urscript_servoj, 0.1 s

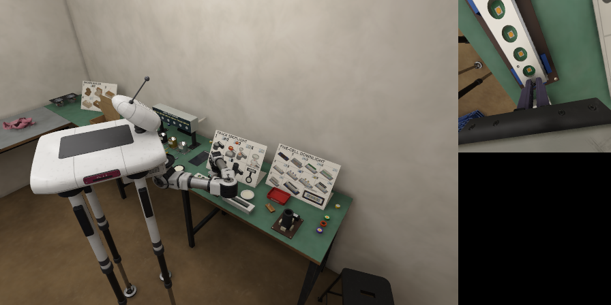R joints 48 94 -99 131 -93 81 157, 583 107 62, 0 0 -100, 96 29 0, 8. Torso joints 679. Base. Camera 99 -1138 1247, 34 75 -57, 91 -42 0
servoj([0.8293, 1.6345, -1.7334, 2.2896, -1.6308, 1.4066, 2.7346])
rq_move(237)
set_torso([0.679])
set_base([0.000, 0.000, 0.0000])

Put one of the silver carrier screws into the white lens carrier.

servoj([0.8263, 1.6324, -1.7352, 2.2844, -1.6299, 1.4149, 2.9128])
rq_move(201)
